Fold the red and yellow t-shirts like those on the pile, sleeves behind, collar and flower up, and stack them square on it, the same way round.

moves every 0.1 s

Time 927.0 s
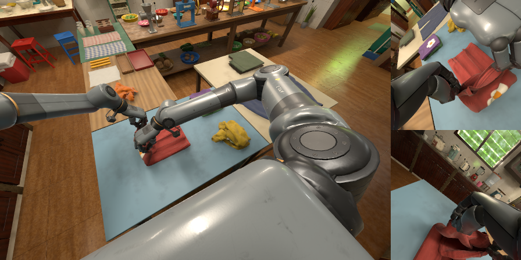C556 R445634316480597489415478453000t515543621i524557624m506557625r487551621e558562338 L428634348478597488415474454000t517450619i524444624m506444624r487449621e402534274

R493500495500498500500 L490500494500498500500 B500500486
R492500494500497500500 L490500493500498500500 B500500485
R492500494500497500500 L488500492500497501500 B500500483
R491499493500497500500 L487499491500497501500 B500500482
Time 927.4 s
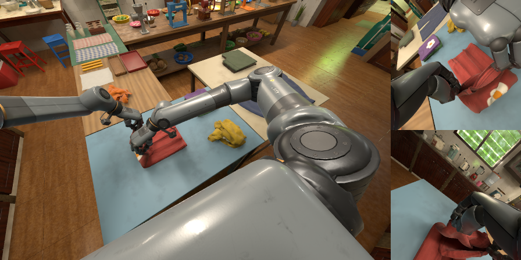C556 R442634314481597488417478450000t515543621i524557624m506557625r487551621e554563338 L423634345478597487417474450000t517450619i524444624m506444624r487449621e399532271

R490499492500497501500 L486499490500497500500 B500500481
R489500492500497501500 L486500489500496500500 B500500480
R489500492500496500500 L485500489500496500500 B500500479
R488500490500496500500 L485500488499496500500 B500500479
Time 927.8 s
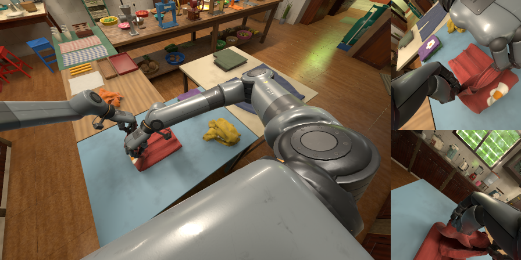C556 R437634310481597487419477445000t515543621i524557624m506557625r487551621e549565338 L417633340478597486420474446000t517450619i524444624m506444624r487449621e395530267

R488500490500496500500 L483500487499496500500 B500500478
R488500489500496500500 L483500486500496500500 B500500477
R488499489500496500500e483499500 L483500486500496500500 B500500477
R487499488500496500500e483500499 L483500484500496500500 B500500477
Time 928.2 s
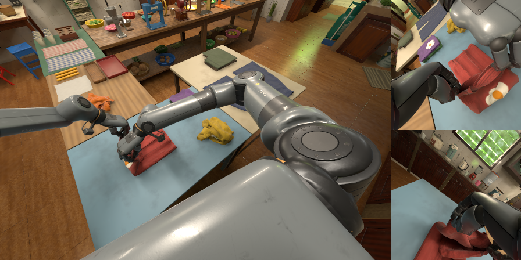C556 R432634305482597486423477440000t515543621i524557624m506557625r487551621e542566338 L409634334479597484424474441000t517450619i524444624m506444624r487449621e391529261

R487500488501495500500e483502498 L483499484500495500500 B500500476
R488500487500495500500 L483500484500495500500 B500500476
R488500488500496500500 L483500483500496500500 B500500476
R487500487500496500500 L483499483500496500500 B500500476
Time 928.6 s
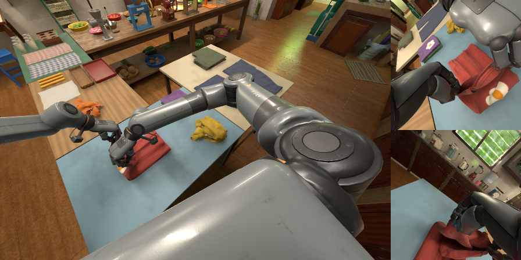C556 R426634300483597485427477435000t515543621i524557624m506557625r487551621e534567337 L402633327480597483428474436000t517450619i524444624m506444624r487449621e387527254

R487500486500495500500 L484499483500495500500 B500500476
R488499486500495500500 L484500482500495500500 B500500476
R488499486500495500500 L484500481499495500500 B500500476
R489500486500495501500 L484500482499495500500 B500500477
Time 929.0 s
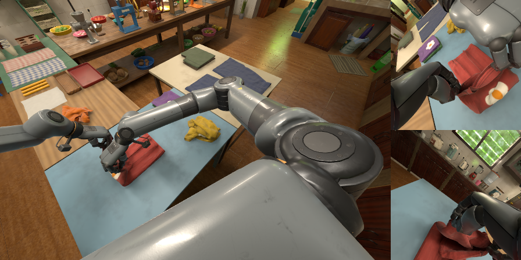C556 R421634294485597484433478430000t515543621i524557624m506557625r487551621e527569334 L394633319482597481433474430000t517450619i524444624m506444624r487450621e383525246

R489500486500496501500 L485500482500496500500 B500500478
R490500486500496500500 L486500481500496500500 B500500479
R490499486500496500500 L486499482500495500500 B500500479
R490499486500496500500 L487499483500496500500 B500500480
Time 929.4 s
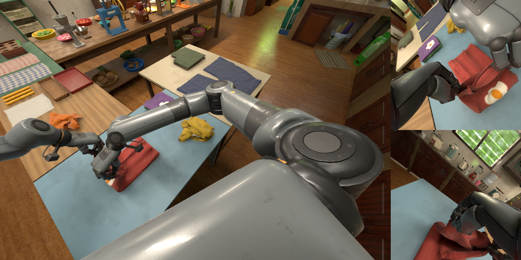C556 R416634287485597483437477425000t515543621i524557624m506557625r487551621e521571332 L388633311483597480438474426000t517450619i524444624m506444624r487449621e381524238

R491500487500496500500e485499494 L488500483500496500500 B500500481
R492500487500496500500 L489500483500496500500 B500500482
R492500488500496500500 L489500484500496500500 B500500483
R493500489500496500500 L489500484500496500500 B500500484
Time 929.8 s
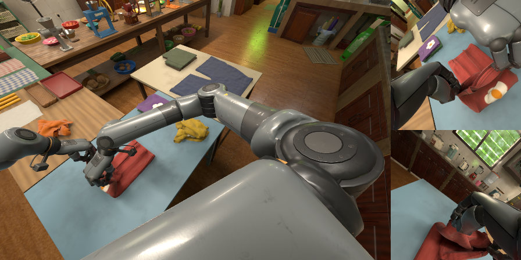C556 R412634282487597482442477422000t515543621i524557624m506557625r487551621e514571329 L383633303485597480443474422000t517450619i524444624m506444624r487450621e379523231

R494499489500496500500 L491500485499497500500 B500500486
R494499489500497500500 L492500487499497500500 B500500487
R494500490500498500500 L493500488500497500500 B500500488
R495500491500498500500 L494500488500498500500 B500500490
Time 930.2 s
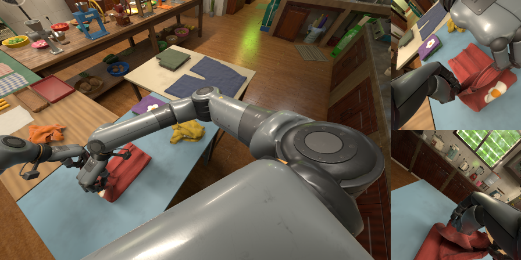C556 R409634277488597481446477419000t515543621i524557624m506557625r487551621e510572326 L379634297486597478447474419000t517450619i524444624m506444624r487449621e379523226

R496500492500497500500 L494499489500498500500 B500500492
R496500493 L495499491500498500500 B500500493
R497500494500498500500 L496500492500498500500 B500500494
R498500495 L497500494 B500500496
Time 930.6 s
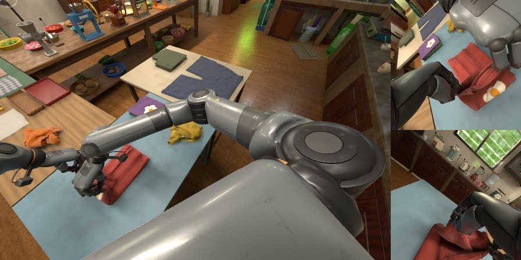C556 R408634274488597481449477417000t515543621i524557624m506557625r487551621e507573324 L377634293486597478449474418000t517450619i524444624m506444624r487449621e379522222

R499500496 L497500495500499500500 B500500498
R499500497501499500500 L498500496500499500500
R499500497 L498500497500499500500
L499500498
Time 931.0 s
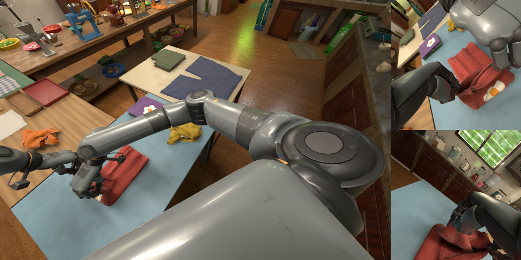C556 R407634272489598481450478416000t515543621i524557624m506557625r487551621e506573323 L376634291487597478450474417000t517450619i524444624m506444624r487449621e379522220

R500499499 L499500498
R500499499
hold
R500500500
hold
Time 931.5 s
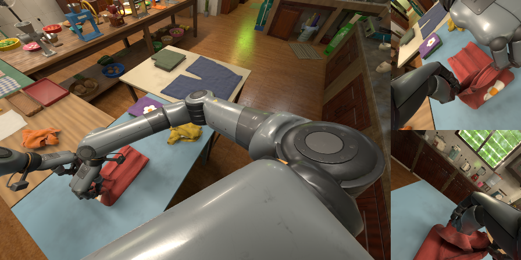C556 R407634272489598481450478416000t515543621i524557624m506557625r487551621e506573323 L375634291487597478451474417000t517450619i524444624m506444624r487449621e379522219

hold
R501500502 L501500502
R504500510499500501500 L505500510498500501500
R508500518498500501500 L509501519496500503500e501501523
R510501521497500501500 L511502522495500503500e502502526
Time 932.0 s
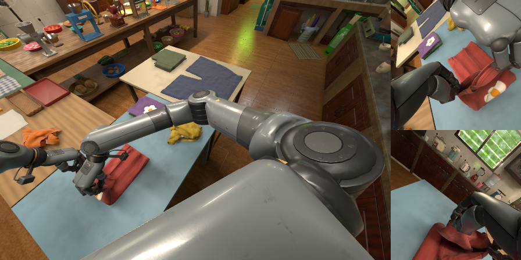C556 R409635276488597480450476417000t515543621i524557624m506557625r487551621e509574325 L377634295485596475451471418000t517450619i524444624m506444624r487450621e379522225

R510502520497500502500 L511503520495500503500e503502525
R511504518 L511503518495500503500e503504524
R510503516498500501500 L511504517495500503500e504504524
R510505516497500501500 L511505516495500503500e505505524
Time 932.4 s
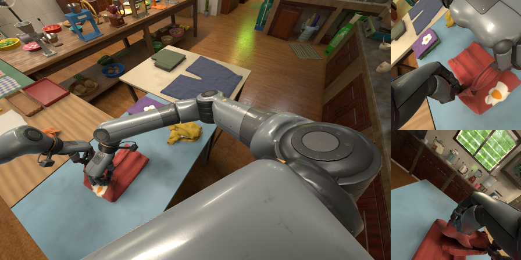C556 R413636284486596476451472418000t515543621i524557624m506557625r487551621e515576327 L382635303481593467453462420000t517450619i524444624m506444624r487450621e380524236

R510506517498500501500 L510505517496500503500e505507523
R510506517498500501500 L510506517496501503500e505509522
R510507516498500501500 L510507516495501503500e506511523
R510508515497500501500 L510508515495500503500e506512521
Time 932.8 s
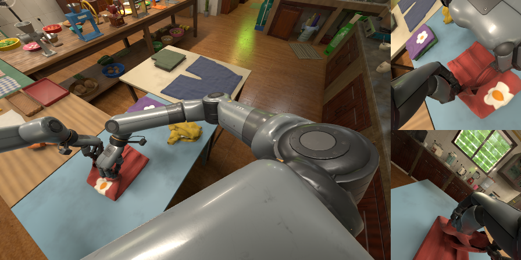C556 R417639291484595473451468419000t515543621i524557624m506557625r487551621e519579327 L386638310477589461454454424000t517450619i524444624m506444624r487450621e383528246

R509508515497500501500 L509509515496500503500e506513519
R509509515498500501500 L509509515496500503500e507515520
R509510514498500501500 L509510514495500503500e508515519
R508510513498500502500 L509511514495500503500e511514522
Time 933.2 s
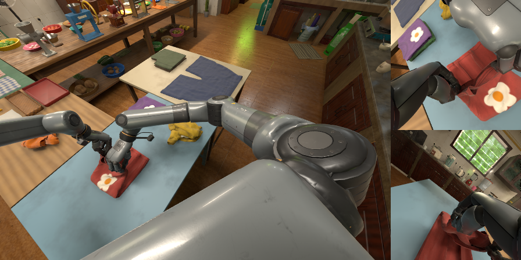C556 R421643298482593469452464420000t515543621i524557624m506557625r487551621e523581327 L390642316473585454456447428000t517450619i524444624m506445624r487450621e386534255

R508512513498500502500 L508511514496500504500e513512523
R507512512498500501500 L507512512496500504500
R507512511498500501500 L507512511496500503500
R506513510498500501500 L507513510495500503500
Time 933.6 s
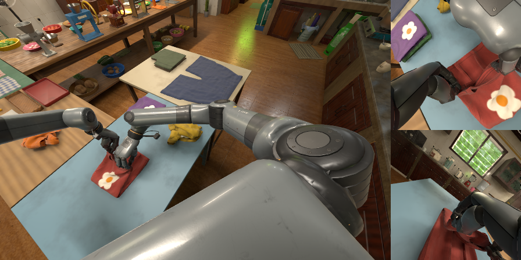C556 R424648303480592466453460421000t515543621i524557624m506557625r487551621e524585325 L393647322469580448459440431000t517450619i524444624m506445624r487450621e392540264

R506513510498500501500 L506514510495500503500
R505513509498500501500 L506514510496500503500
R505514508498500501500 L506514509496500503500
R505514507498500502500 L505515507495500503500
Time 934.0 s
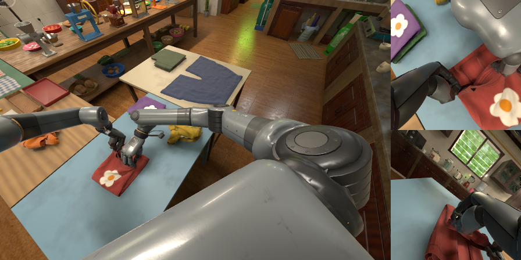C556 R426654307478590463454457423000t515543621i524557624m506557625r487551621e523588323 L396654326466574442462433436000t517450619i524444624m506445624r487450621e399548271

R504514507498500502500 L504514506496501503500
R502509503 L502508504498501502500
L500502501
L500500500500500500500
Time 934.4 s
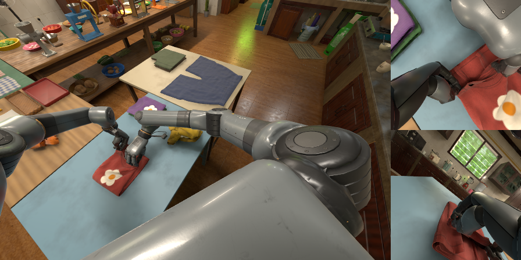C556 R427658308476589461454455424000t515543621i524557624m506557625r487551621e522589321 L397657327463571439464429439000t517450619i524444624m506445624r487450621e403553275

R500499500
hold
hold
hold
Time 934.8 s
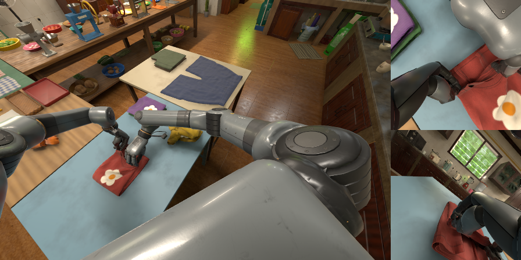C556 R427658309476589461454455423000t515543621i524557624m506557625r487551621e522589321 L397657328464571439464429439000t517450619i524444624m506445624r487450621e403553275

hold
R501499500
hold
hold
R500500500
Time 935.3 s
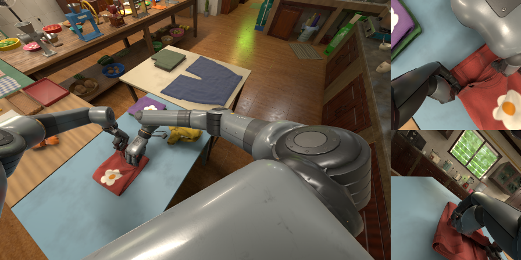C556 R428657309476589461454455423000t515543621i524557624m506557625r487551621e522589321 L397657328464571439464429439000t517450619i524444624m506445624r487450621e403553275

hold
R500501501499500500500 L501501501
R502502502498500501500 L502502504498500501500
R503503504498500501500 L503503506497500502500
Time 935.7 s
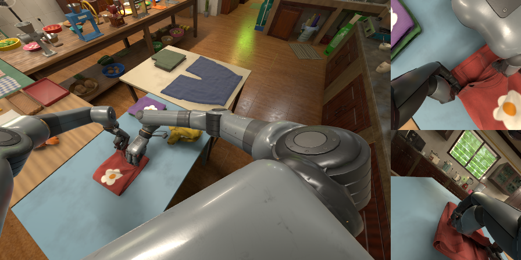C556 R428658310476588460455453424000t515543621i524557624m506557625r487551621e522589321 L397658329463569438464428441000t517450619i524444624m506445624r487450621e405555276

R504504504498500501500 L504503507e509514505
R504504504497500502500 L504504506498500501500e509516503
R503504504497500502500 L504504506497500502500
R503504504498500501500 L504504506497500502500
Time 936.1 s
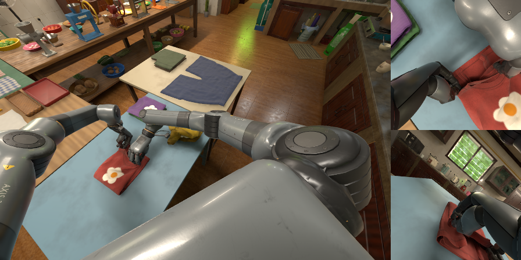C556 R430660311474586456456449426000t515543621i524557624m506557625r487551621e520590320 L399660332461566435466425444000t517450619i524444624m506445624r487450621e410561278

R503503504498500501500 L504503507498500502500
R503503503498500501500 L504502505
L502501502
R500500500
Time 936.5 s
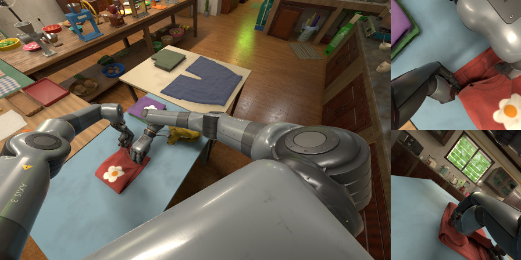C556 R430661312473585455456447427000t515543621i524557625m506557625r487551621e519590318 L400660333461564435467424445000t517450619i524444624m506445624r487450621e414565279

hold
hold
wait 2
L501500500
hold
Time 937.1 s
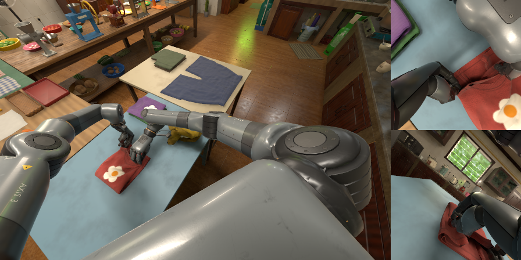C556 R430661312473585455456447427000t515543621i524557625m506557625r487551621e519590319 L400660333461565435467424444000t517450619i524444624m506445624r487450621e414565279

L501500500499500500500
hold
L500500500
hold
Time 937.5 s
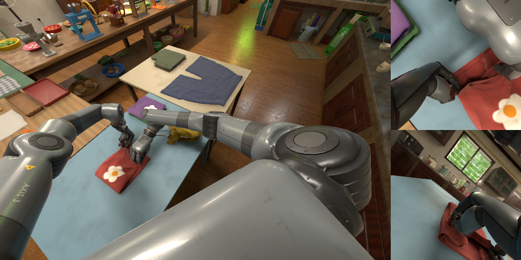C556 R430661312473585455456447427000t515543621i524557625m506557625r487551621e519590319 L400660333460564434467423445000t517450619i524444624m506445624r487450621e415566279

R500496500501500500500 L499496500503500498500
R500491500503500499500 L499491499506500496500
R500487500504500498500e512493512 L499486498509500495500
R500486499504500497500 L500485498509500494500
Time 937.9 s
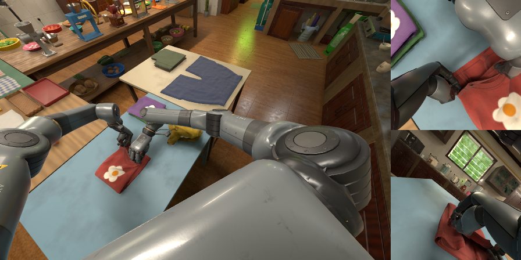C556 R430657312474587458455451425000t515543621i524557624m506557625r487551621e522589321 L400657333463571440464429439000t517450619i524444624m506445624r487450621e407558277

R500486499504500497500 L500485499509499494500
R500486500503500498500 L499487499509499494500
R499484499502500499500 L499484497507500496500
R498482496 L497481495
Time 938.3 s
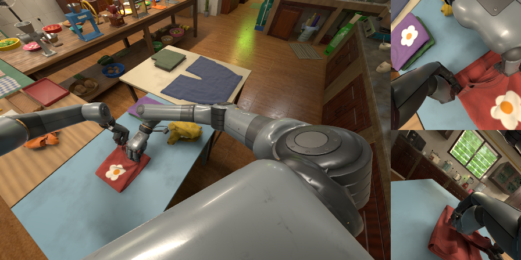C556 R430651312477590462454456423000t515543621i524557624m506557625r487551621e527586325 L400651332469581449459441431000t517450619i524444624m506445624r487450621e397548270

R497480494 L497480494
R497479494500500500500 L497480494
R496480493 L496481494
R496482492 L495482492
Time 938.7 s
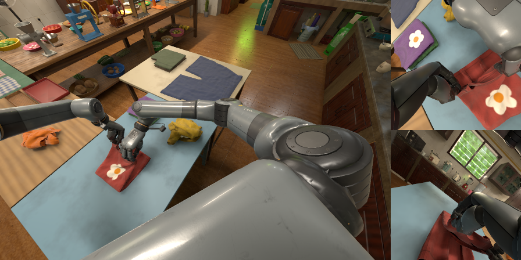C556 R429643310477590462454456423000t515543621i524557624m506557625r487551621e529584328 L398643330469581450459441430000t517450619i524444624m506445624r487450621e394541267

R495483491e501491506 L494482491
R495482491e500491506 L494482491
R498491497 L498491497
R503506505 L503506504
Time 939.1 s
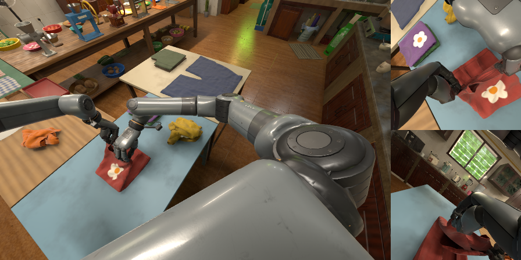C556 R427636307477590463454456423000t515543621i524557624m506557625r487551621e530581330 L396636327470581450459441430000t517450619i524444624m506445624r487450621e391536263

R506515510 L506515510
R507517512 L507517512
R506517511 L507517511
R505518508 L506518508
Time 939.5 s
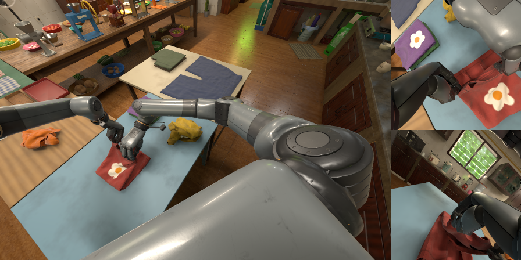C556 R429643311477590462454456423000t515543621i524557624m506557625r487551621e529583328 L399643331470581449459441431000t517450619i524444624m506445624r487450621e395542268

R505519507 L506519507
R505520508 L505520508
R505520508500500500500 L504520508499500500500
R504521507498500501500 L504521506498500501500
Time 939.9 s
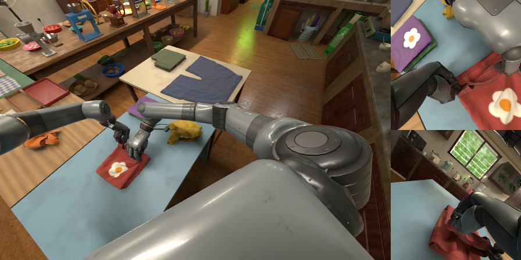C556 R432652315477590462454456423000t515543621i524557624m506557625r487551621e527586325 L401651335470580448459440431000t517450619i524444624m506445624r487450621e400551272

R503522506497500502500 L503522505497500502500
R502521505496500503500 L503522505496500503500
R502516503 L503516504
hold
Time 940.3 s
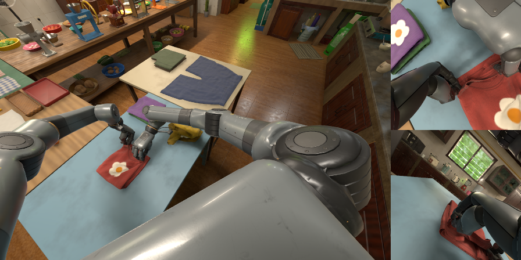C556 R433660316474587457456450426000t515543621i524557624m506557625r487551621e521589320 L402660337468577445461436434000t517450619i524444624m506445624r487450621e407561276

hold
R500499499500500500500
R500500500
hold
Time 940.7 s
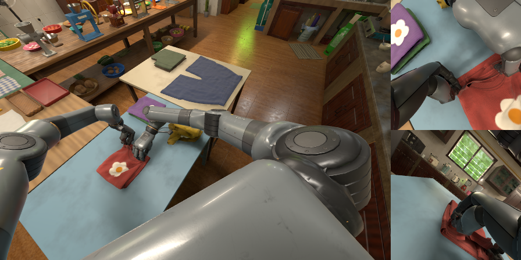C556 R433660317474587457456450426000t515543621i524557624m506557625r487551621e520589320 L402660337467577445461436434000t517450619i524444624m506445624r487450621e407561276

hold
hold
hold
R500499500t505522490i499484493m500491496r500501500 Lt503486493i499515494m500508496r500499500
R501498501t503508497i499493497m500497498r500505500 Lt502500500i500506498m500502499r500495500
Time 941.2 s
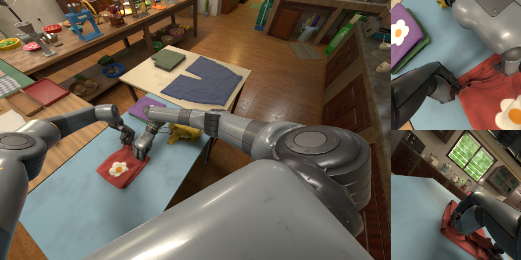C556 R433660317474587457456450426000t515543622i524557625m506557625r487551621e520589320 L402660337467577445461436434000t517450619i524444624m506445624r487449621e407561276

Rt502495502i500500499m500501500r499507500 L501499501t500512504i500499500m500498500r499492500
Rt502488502i501506500m500506500r499511500 Lt500519504i501494500m500493500
R500499500t502490502i500503500m500503500r500505500 Lt500516504i500498500m500495500r500495500
R500498500t501488501i501508501m500507500r499507500e499496502 Lt500513502i501493501m500493501r499492500
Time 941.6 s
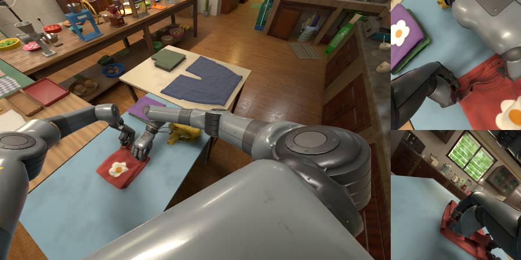C556 R433660317474587457456450426011t517533624i525561624m506561625r486561621e521589321 L402660337467577445461436434010t517467623i525440624m506440624r486441621e407561276

R501498502t500496500i500502500m500502500r500502500e501496503 L501499501t500504500i500497500m500497500r500495500
R504496506502501499500t499494500i501506500m500506500r499507500 L503496504504500498500t500506500i501493500m500494500r499492500
R506493509504501497500t499499500i500501500m500502500r500502500 L505493508508500495500t500501500i500498500m500499500r500498500
R507492510505501497500t500495500i501506500m500506500r499506500 L505491509510500494500t500506500i501494500m500494500r499494500
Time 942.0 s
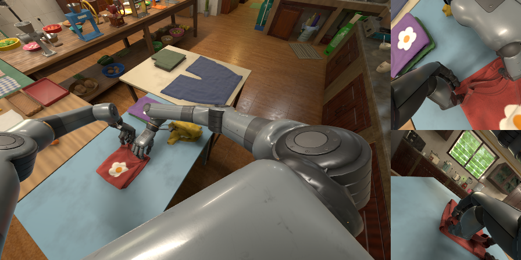C556 R435658320476589461453454424022t517528624i525566625m506566624r486566621e524588323 L404658340471582451458443429021t517472624i525435625m506435625r486434621e405559275

R507492510505501497500t500498500i500502500m500502500r500502500 L505492508511500493500t500503500i500498500m500497500r500498500
R507492511505502497500t500494500i501506500m500506500r499506500 L505491508511500493500t500506500i501494500m500493500r499494500
R506491511505503496500t500498500i500502500m500502500r500502500 L505492507510500494500t500502500i500498500m500498500r500498500
R506489508506507495500t500494500i500505500m500505500r500505500 L502490503510502493500t500506500i501494500m500495500r500495500
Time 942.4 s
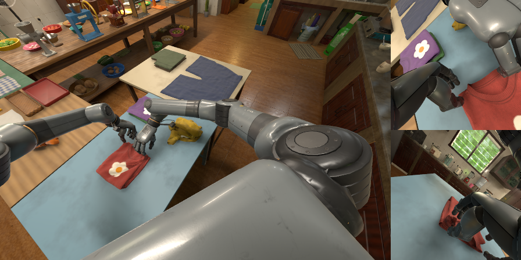C556 R438655325479593468449462423031t517523624i526571625m506571624r485571621e530585327 L406655343478591464453458422030t517476623i526430625m506429625r485429621e398555270

R506486504506512495500t500498500i500501500m500501500r500501500 L500488499509504493500t500502500i500498500m500499500r500498500
R507484502505514495500t500495500i500505500m500505500r500505500e532484513 L498486496509505493500t500506500i500495500m500495500r500495500
R507484502505515495500t500498500i500502500m500502500r500502500 L499486496509506493500t500502500i500498500m500498500r500498500
R506484502505515494500t500495500i500505500m500505500r500505500 L498487497509506493500t500505500i500495500m500495500r500495500
